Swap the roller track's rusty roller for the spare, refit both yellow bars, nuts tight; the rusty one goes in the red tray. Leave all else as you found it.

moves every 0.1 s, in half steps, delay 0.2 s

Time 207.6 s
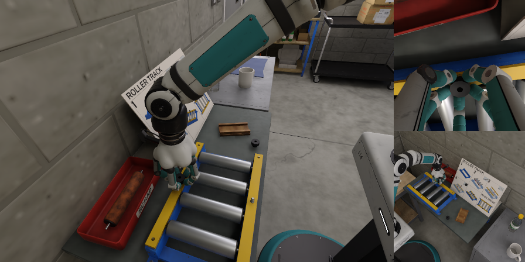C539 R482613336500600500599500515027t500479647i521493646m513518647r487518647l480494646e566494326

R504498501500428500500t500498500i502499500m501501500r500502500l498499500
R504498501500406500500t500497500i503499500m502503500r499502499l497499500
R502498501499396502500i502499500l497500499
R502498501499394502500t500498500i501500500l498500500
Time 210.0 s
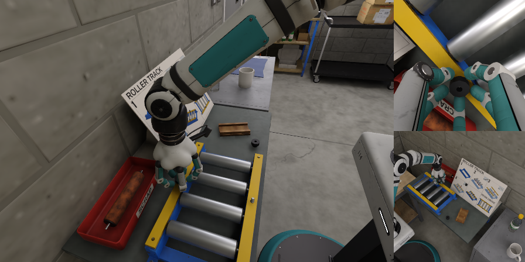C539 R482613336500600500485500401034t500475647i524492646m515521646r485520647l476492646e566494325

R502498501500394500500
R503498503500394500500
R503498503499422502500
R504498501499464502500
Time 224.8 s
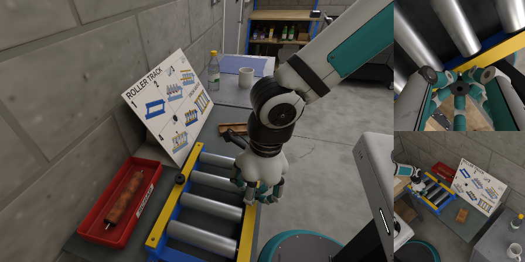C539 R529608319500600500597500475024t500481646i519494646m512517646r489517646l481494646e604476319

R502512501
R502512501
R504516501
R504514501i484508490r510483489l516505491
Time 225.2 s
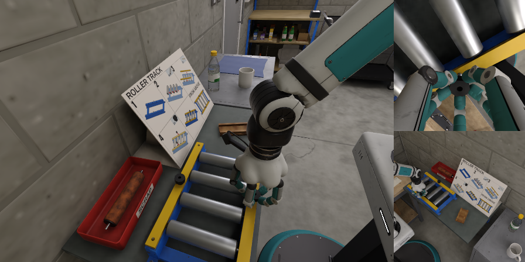C539 R529610319500600500597500475024t500481646i519494646m512516646r489517646l481494646e602477319

hold
R504504499
hold
hold
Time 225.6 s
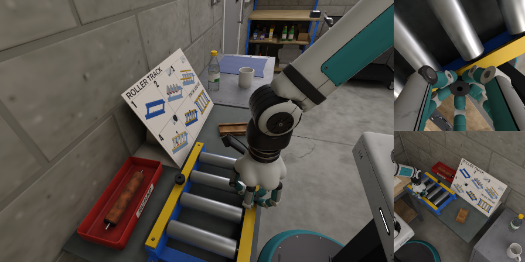C539 R529612319500600500597500475024t500481646i519494646m512516646r489517646l481494646e601477319

R504504499500544500500
R504504499500588500500
R504504501500604500500
R504504501498606499500
R504504501498608499500i484509491m489486491r509484490
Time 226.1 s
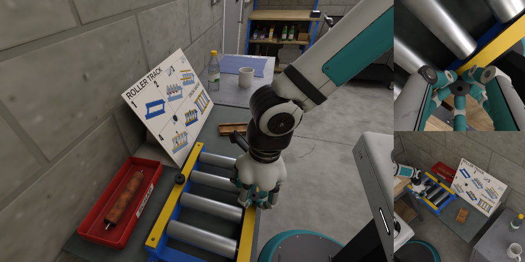C539 R529612319500600500579501439023t500481646i519494646m513516646r489516646l481494646e601477319

R502504501500608500500
R502504499500608500500
R502504501498608499500
R502504501498606499500
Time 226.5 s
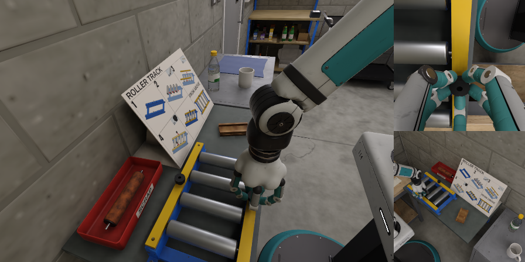C539 R529612319500600500513501401023t500481646i519494646m512516646r489516646l481493646e601477319

R502504501500606500500
R502504501500608500500
R502504501500608500500
R502504501498608499500
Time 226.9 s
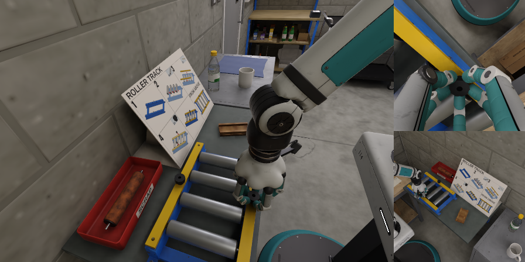C539 R529612320500600500447500415023t500481646i519494646m512516646r489516646l481493646e601477319

R502504501498606499500
R502504501500606500500
R502504501500608500500
R502504501500608500500m491485490r510484489
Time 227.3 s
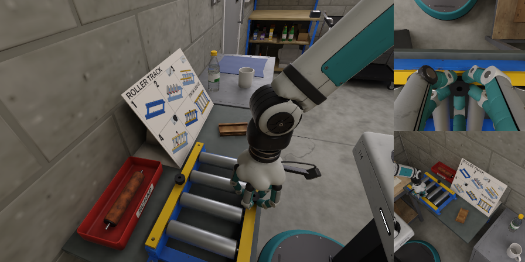C539 R529612319500600500401500488024t500481646i519494646m512517646r488516646l481493646e601477319

R501504502500608500500
R501504502500606500500
R501504502500606500500
R501504502500608500500m491485491
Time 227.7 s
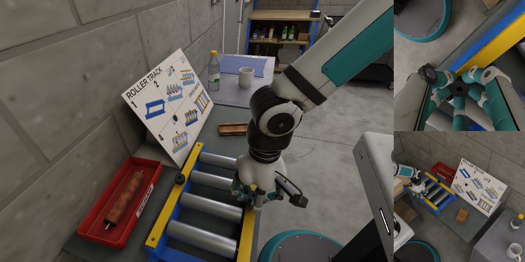C539 R529612319500600500416500554024t500481646i519494646m512516646r488516646l481493646e601477319

R501504502500608500500i484508490l515507491
R501504502500608500500
R501504502500608500500
R501504502500606500500
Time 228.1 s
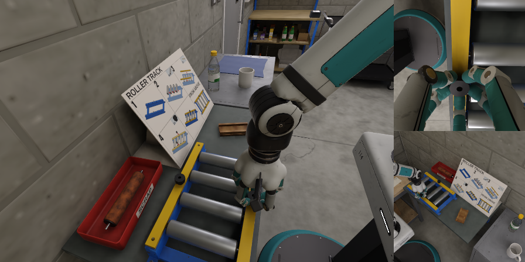C539 R529612319500600500479500598024t500481646i519494646m512516646r488516646l481494646e601477319

R501504502499606502500
R503504503500608500500
R503504503500608500500
R501504502500606500500
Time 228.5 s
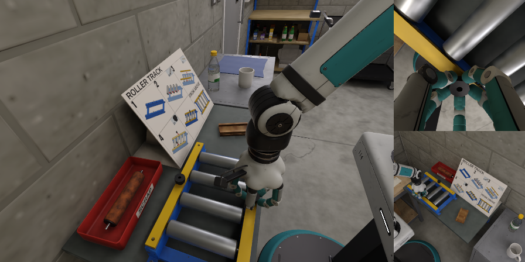C539 R529612319500600500563500578024t500481646i519494646m512516646r488517646l481494646e601477319

R504504501500580500500
R504504501500538500500
hold
hold
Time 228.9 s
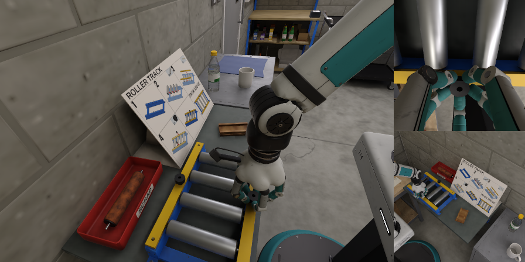C539 R529612319500600500597500525024t500481646i519494646m512516646r489517646l481494646e601477319

R504504501500498500500t500509496i489506494m493489494r507488493l511504495
R504504501500496500500t500503499i497502499m498497499r502496499l503501499
R503504503500494500500t500499500i501500500m501500500r500501500l499500500
R503504503501486498500
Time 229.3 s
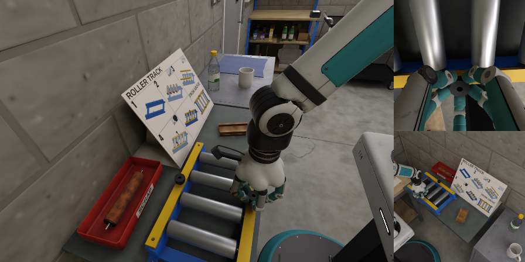C539 R529612319499600500597500524024t500481646i519494646m512517646r488517646l481494646e601477319

R502504501501454498500t500499499m500500499r500501499
R502502501498420499500i501500500m501501500r500501500l500500499
R503500503498402499500t500498500i503499500m502502500r498502500l497499500
R503498503500398500500r498502500l497499500
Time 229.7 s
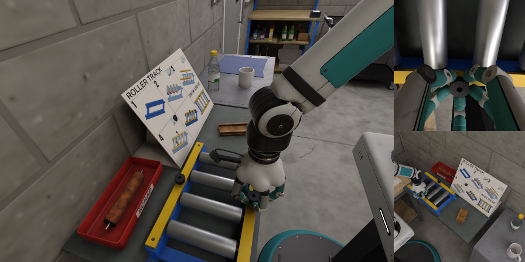C539 R529613319500600500588500547028t500479646i521494646m513518646r487518646l479494646e600477319

R502498501499396502500t500498500m501501500r499501500
R502496501499394502500i500499500m499500500l500501500
R501496502500394500500t500498500i500499500m499500500l500500501
R501498502500394500500m500501500l499500500
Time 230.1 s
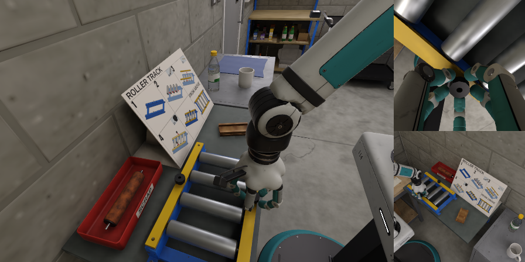C539 R529613319500600500531500595032t500476646i524493646m515520646r486520646l477493646e601477319

R502500501500394500500r499500500l499499500
R502498501500394500500i501500500
R501498502500394500500r499501500
R501498502500394500500
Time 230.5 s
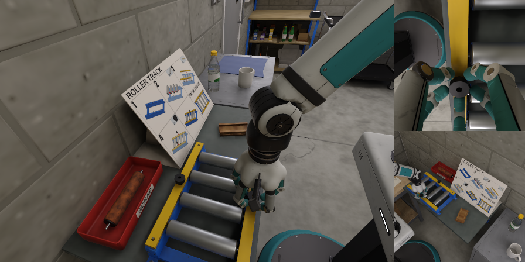C539 R529612319500600500463500593034t500475646i523492646m514520646r486520646l476493646e601477319

R504498501500394500500
R502498501500394500500
R502498501500396500500
R501498502500396500500
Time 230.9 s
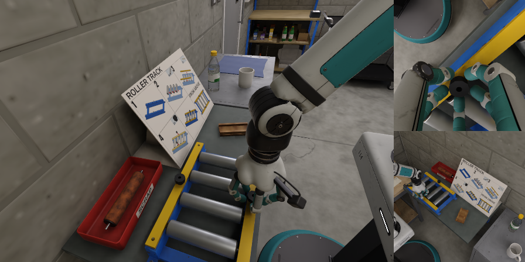C539 R529612319500600500404500530035t500475646i524492646m515521646r485521646l476492646e601477319

R503498503500394500500
R502498501500394500500
R502498501500394500500
R502498501500394500500
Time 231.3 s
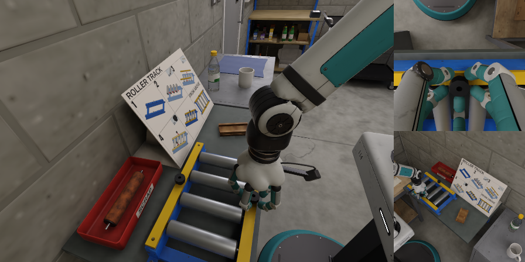C539 R529612319500600500407500462035t500475646i524492646m515521646r485521646l476492646e601477319

R503500503500394500500
R501500502500394500500
R502498501500396500500
R502498501500396500500
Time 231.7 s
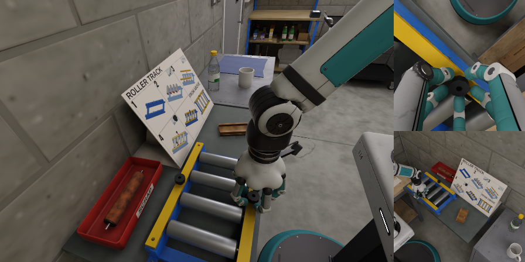C539 R529612319500600500462500408035t500475646i524492646m515521646r485521646l476492646e601477319

R504498501500394500500
R501498502499394502500
R501498502499394502500
R504500501500394500500
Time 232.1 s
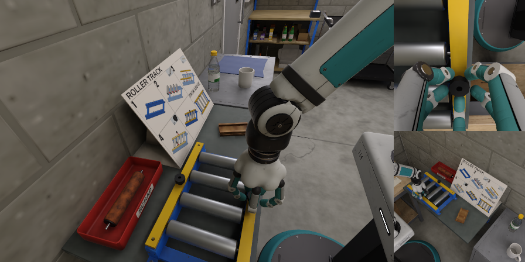C539 R529612319501600500538500408035t500475646i524492646m515521646r485521646l476492646e601477319

R504500501500396500500
R502498501500426500500
R501498502500468500500
hold
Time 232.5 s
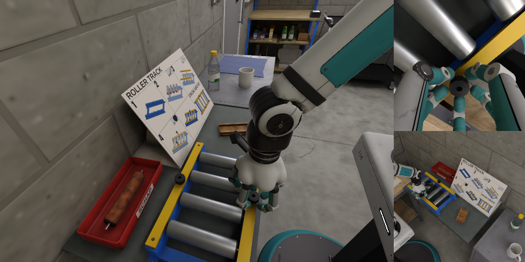C539 R529612319500600500595500469035t500475646i524492646m515521646r485521646l476492646e601477319

hold
hold
R502498501500504500500t500504500i496501500m498497500r502497500l503501500
R502498501500508500500t500505500m498496500r504494500l504501500
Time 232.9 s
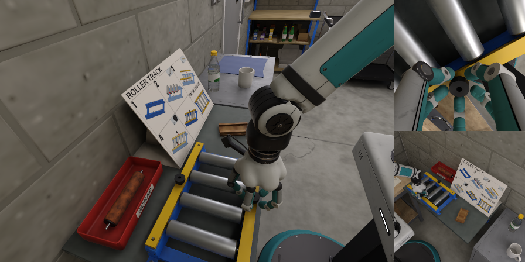C539 R529612319500600500597500475035t500475646i524492646m515521646r485521646l476492646e601477319

R502498501499514502500t500505500i495501500m498496500r503497500
R501498502499546502500t500505500i495501500m498496500r503496500l504501500
R503498503500580500500t500499500i500500499m500501500r500500499l504501500
R502500501500598500500t500501499i498501499m499499499r500499499l500501500
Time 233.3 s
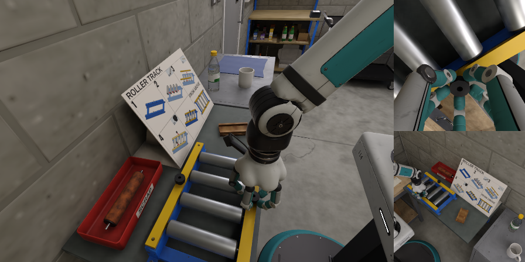C539 R529612319500600500591500459027t500479647i521493647m513517647r488518647l479493646e601477319

R502500501500604500500t500507497i492503496m495493496r505493496l506502496
R504500501500606500500t500512495i485506493m491488493r509487493l513504493
R504498501500606500500t500515493i481507490m488485490r511484490l517504490
R504498501500604500500l516504491
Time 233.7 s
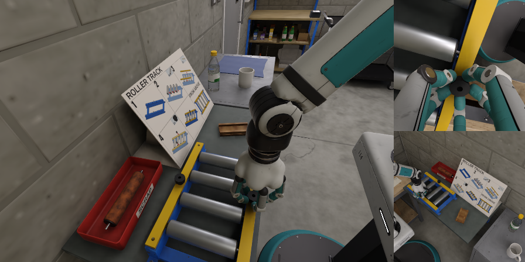C539 R529612319500600500547500412025t500480647i520493646m513517646r488517646l481494646e601477319

R502498501498606499500
R502498501498606499500
R502498501500606500500r512487491
R502498501500606500500
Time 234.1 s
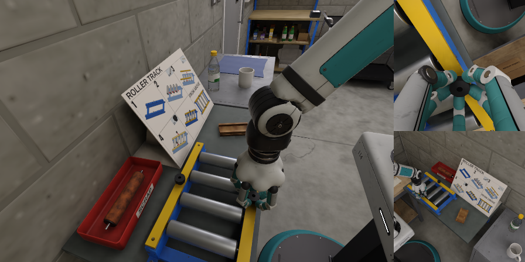C539 R529612320500600500462500408024t500480647i519493646m512516646r488516646l481494646e600477319

R502498501499606502500
R502498501499606502500
R502498501500606500500
R502498501500606500500
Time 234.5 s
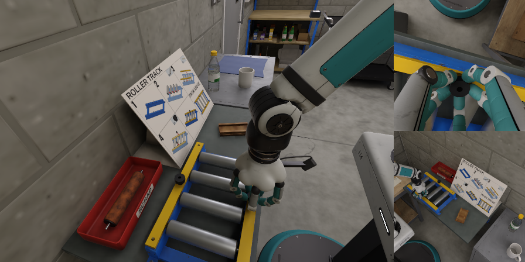C539 R529612320500600500407500462024t500480647i519494646m512516646r488516646l481494646e601477319

R502498501500606500500
R502498501500606500500
R502498501500606500500
R502498501499606502500
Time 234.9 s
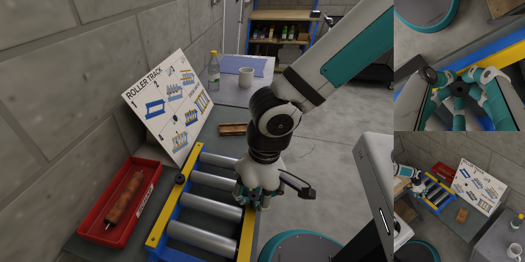C539 R529612319501600500408500539024t500481647i519494646m512516646r488516646l481494646e600477319

R501498502499606502500
R501498502500606500500
R499498502500606500500
R501498502500606500500i482505490r513487490l516503491
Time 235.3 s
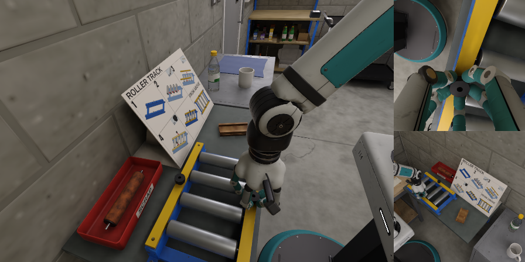C539 R529612319500600500454500589024t500481647i519494646m512516646r488516646l481494646e601477319

R501498502499606502500
R501498502500606500500
R501498502500604500500
R501498502500604500500
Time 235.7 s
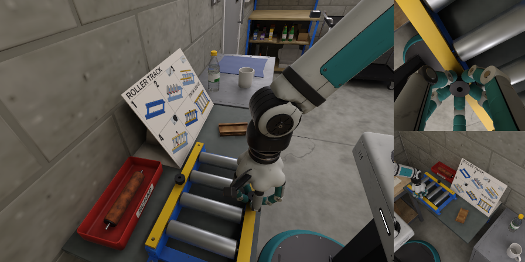C539 R529612319500600500540500592024t500481647i519493646m512516646r489517646l482494646e600477319

R501498502500606500500
R501498502500606500500
R501498502500574500500
R502498501500532500500
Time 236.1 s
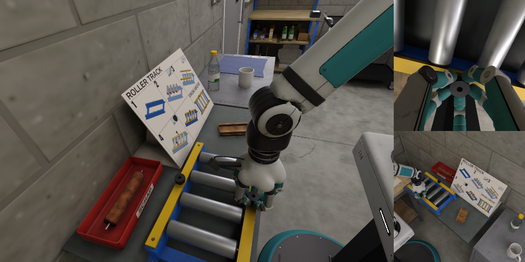C539 R529613319500600500593500537024t500481647i519493646m512516646r488517646l481494646e600477319

hold
hold
R503498503500498500500t500513493i484505491m490487492r512488492l514502493
R503498503500494500500t500506497i492502497m496494497r505494497l506501497
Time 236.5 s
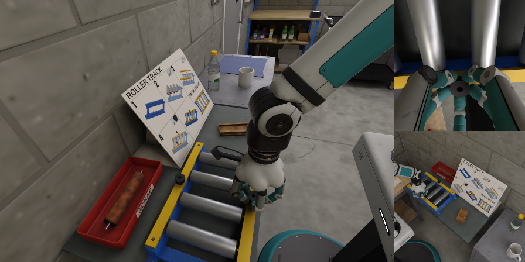C539 R529613319500600500597500523024t500481647i519493646m512516646r489517646l482494645e600477319

R501498502500492500500t500499500i500500501m501500500r501500500l500501500
R501498502500486500500i501500500r500501500l499500500
R502500501500456500500m501500500
R502500501500422500500t500500499i500499499m500500499r500501499l500500499
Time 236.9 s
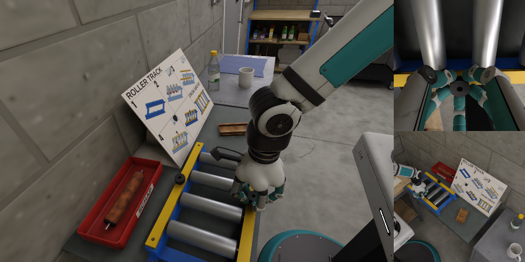C539 R529612319500600500596500529027t500479647i520493647m513517647r487518647l480494646e600477319

R504498501500402500500t500498499i501499499m501501499r499501499l499500499
R503498503500396500500t500496499i503498499m502503499r498503499l497499499
R501498502500394500500t500496500i503499500
R502500501500394500500m501501500r499501500
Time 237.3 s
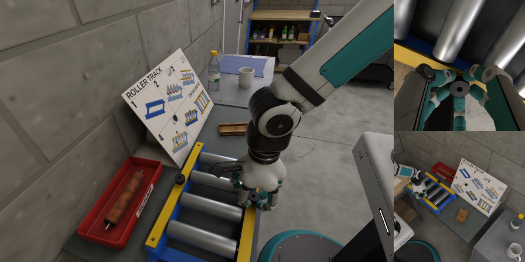C539 R529612319500600500565500576030t500477646i521493646m514518646r487519646l479493645e600477319

R502500501500394500500m500500501r500500501l499500501
R502498501498394499500r500500501
R501498502498394499500
R503498503500396500500l500500501
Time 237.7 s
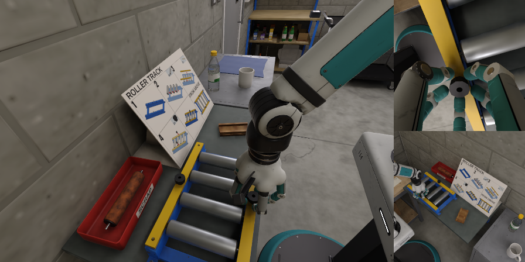C539 R529613319500600500482500598035t500474646i524492646m515520646r485521647l476492646e600477319

R504498501500396500500
R502498501500394500500m500501500
R501498502500394500500
R501498502500394500500
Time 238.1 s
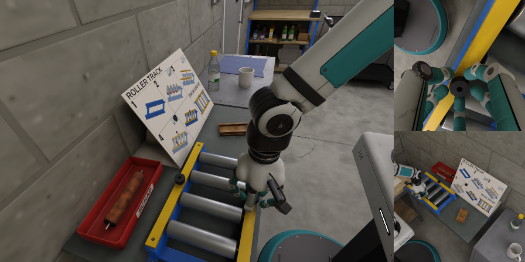C539 R529612319500600500424500564035t500474646i524492646m515520647r485521647l476492647e601477319

R502498501500394500500
R502500501500394500500
R502500501500394500500
R501498502500394500500
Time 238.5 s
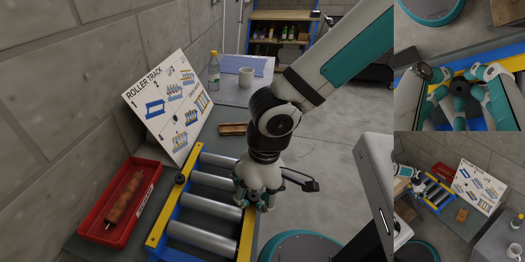C539 R529612319500600500400500491035t500474646i524492646m515521647r485521647l476492647e601477319

R501498502500396500500
R502498501500396500500
R504498501500394500500
R504498501500394500500
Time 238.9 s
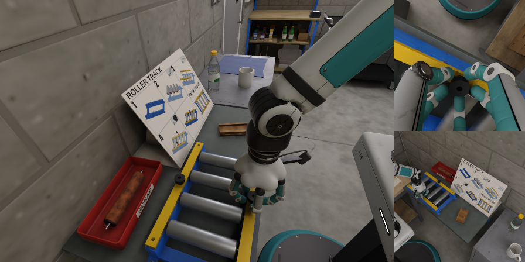C539 R529613319500600500444500417035t500474646i524492646m515521647r485521647l476492647e600477319

R501498502500394500500
R501500502500394500500
R502500501500394500500
R502498501500394500500
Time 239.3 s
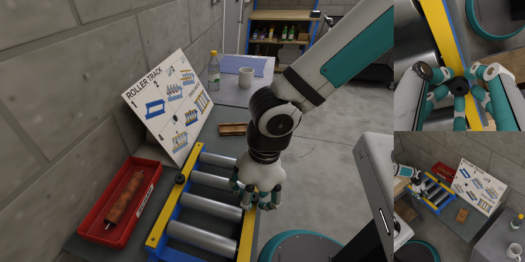C539 R529612319500600500510500401035t500474646i524492646m515521647r485521647l476492647e601477319

R502498501500394500500
R503498503500396500500
R503498503500396500500
R502498501500426500500
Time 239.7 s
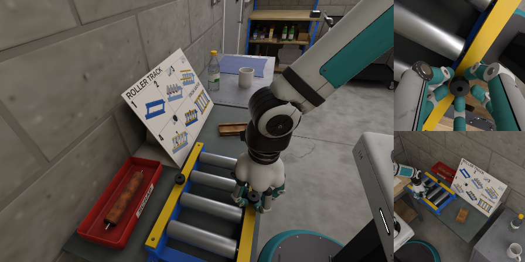C539 R529613319500600500578500437035t500474646i524492646m515521647r485521647l476492647e600477319

R502498501500468500500
hold
hold
R502500501498504501500t500502500i498501500m498498500r501498500l503501500
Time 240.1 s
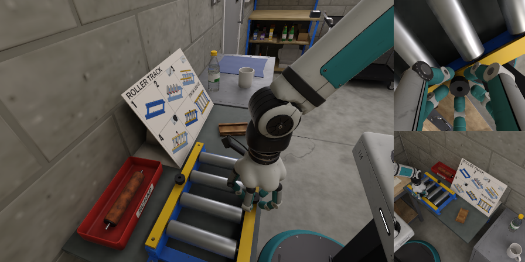C539 R529612319500600501597500476035t500474646i524492646m515521647r485521647l476492647e600477319

Rt500505500i496502500m497496500r503496500l505502500
R501498502500506500500i496502500m497496500r503496500l505502500
R501498502500514500500t500505500i495502500m497496500r503495500l506502500
R502498501500546500500t500503500i495502500m500499500r500499500l501500500
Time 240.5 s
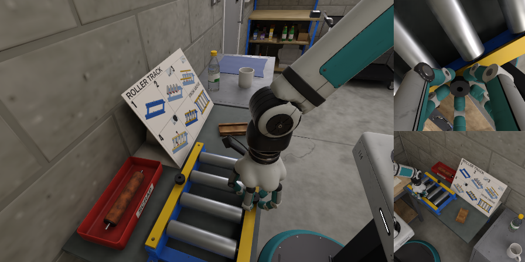C539 R529613319500600500596500473028t500478647i521493647m513518647r487518647l480494647e600477319

R504498501500580500500t500503498i495502497m497495497r503495497l506501497
R504500501500598500500t500507496i489504493m492490493r507490493l512503493
R502500501500604500500t500512493i483506489m488485490r511485490l519505489
R501498502500606500500t500513493i483507489m488486490r511485490l519505489
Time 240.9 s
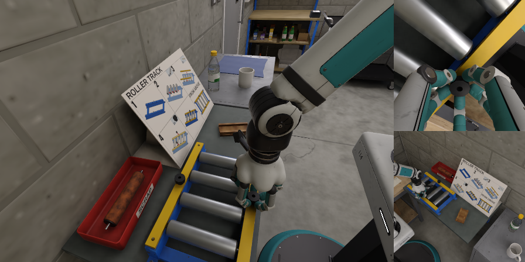C539 R529613319500600500571500429025t500479646i520493647m513517646r488517646l481494647e600477319

R503498503500606500500i483507490
R504496501500606500500t500512494
R502496501500606500500
R502498501500606500500
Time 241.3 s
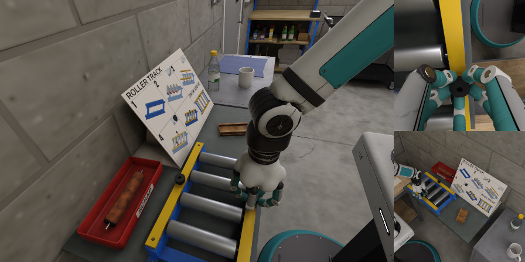C539 R529613319500600500500500400024t500480646i519493646m513516646r488516646l481495647e600477319

R502496501500604500500
R502496501500604500500
R502498501500606500500
R502498501500606500500
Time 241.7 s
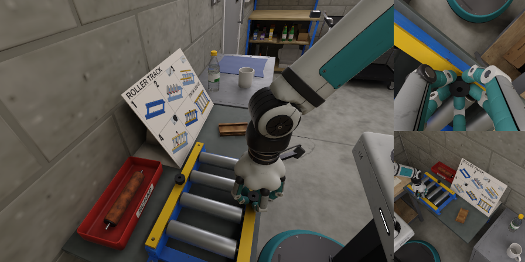C539 R529613320500600500429501429024t500480646i519493646m513516646r488516646l481495647e600477319

R502496501499606502500
R502496501499606502500
R502498501498606499500
R502498501498606499500m487487491r511487491l519504490
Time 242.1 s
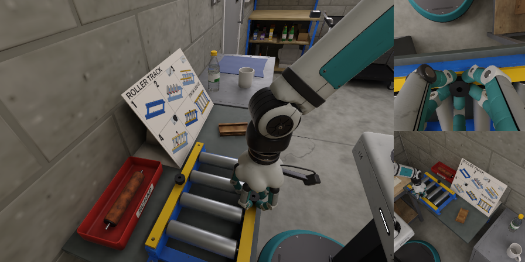C539 R529613320500600501400500500024t500480646i519493646m512516646r488516646l481495647e600477319

R502496501500606500500
R502496501500606500500
R502498501499606502500
R502498501499606502500
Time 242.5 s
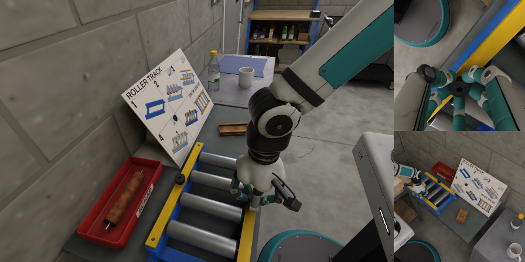C539 R529613319501600500430500571024t500480646i519494646m512516646r488516646l481494647e600477319

R502498501500606500500
R501498502500606500500
R501498502500606500500
R501498502500606500500
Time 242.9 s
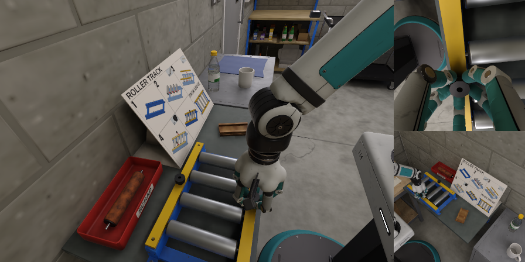C539 R529613319500600500501500600024t500480646i519494646m512517646r488516646l482494647e600477319

R501498502499606502500i483505491r512487491l519504489
R501498502499606502500
R501498502500606500500
R502498501500604500500
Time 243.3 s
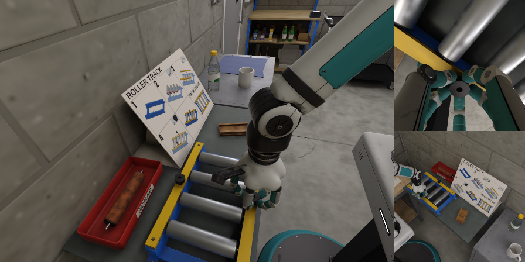C539 R529613319500600500572500569024t500480646i519494646m512516646r488516646l482494647e600477319

R502498501500574500500
R501498502500532500500
hold
hold
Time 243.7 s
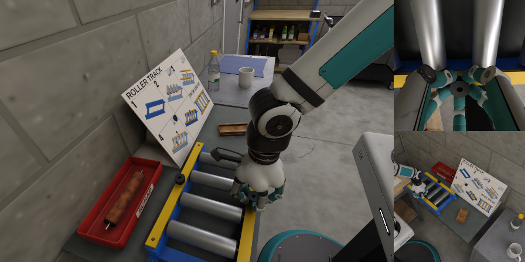C539 R529613319500600500597500524024t500480646i519494646m512517646r488516646l482494647e600477319

Rt500508496i489503494m492491494r508491494l513503493
R501498502500496500500t500502499i497501499m498498499r502498499l503501499
R501498502500492500500t500499500i501500500m500501500r500501500l499500500
R502498501499486502500
R504498501499454502500t500499500i501499500m501500500r500500499
